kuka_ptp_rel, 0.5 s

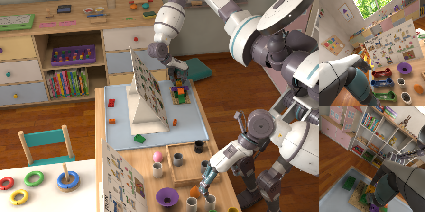R joints 37 114 -37 129 -59 77 38, 301 -490 81, 0 2 -100, -92 38 1, 13, tips 23 35 153, 24 81 154, 9 56 79. L joints 106 70 -59 126 65 -84 53, 661 299 273, 0 0 -100, -100 0 0, 119, tips 22 14 152, 30 -130 154, 6 -130 154. Torso joints 364. Camera 1243 889 1255, -39 -67 -63, -85 52 -2

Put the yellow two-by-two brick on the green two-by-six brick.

R: PTP_REL {A1 -0.47, A2 -0.58, A3 0.02, A4 -0.27, A5 -0.54, A6 -0.19, A7 0.14}
R: GRIP(0.0)
R: SET_thumb({thumb_x 1.1, thumb_y 17.1, thumb_z -8.0})
R: SET_index({index_x 3.7, index_y -17.1, index_z -8.1})
L: PTP_REL {A1 0.02, A2 -0.07, A3 -0.01, A4 -0.03, A5 -0.02, A6 -0.05, A7 0.01}
